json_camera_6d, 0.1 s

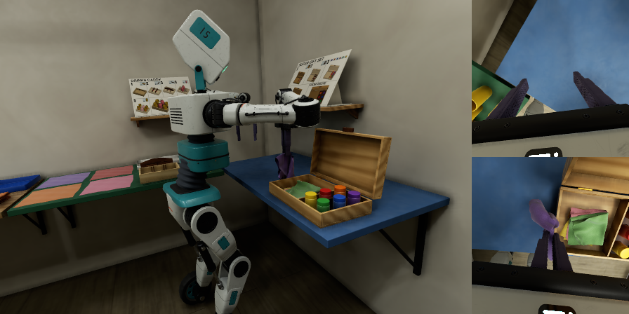R 235 -21 1131, 7 97 23, 32 20 -93, 10. L 73 -118 1566, 8 97 23, 92 2 -39, 100. Base. Camera 1234, -8 -97 -23
{"right": {"position": [0.235, -0.021, 1.131], "rotation": [0.946, -0.136, 0.294, 0.317, 0.197, -0.928], "gripper": 0.010}, "left": {"position": [0.073, -0.118, 1.566], "rotation": [0.378, -0.243, 0.893, 0.923, 0.020, -0.385], "gripper": 0.100}, "base": [0.000, 0.000, 0.000]}

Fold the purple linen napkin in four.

{"right": {"position": [0.243, -0.013, 1.111], "rotation": [0.946, -0.136, 0.294, 0.316, 0.194, -0.929], "gripper": 0.005}, "left": {"position": [0.073, -0.118, 1.566], "rotation": [0.378, -0.244, 0.893, 0.923, 0.021, -0.385], "gripper": 0.100}, "base": [0.000, 0.000, 0.000]}
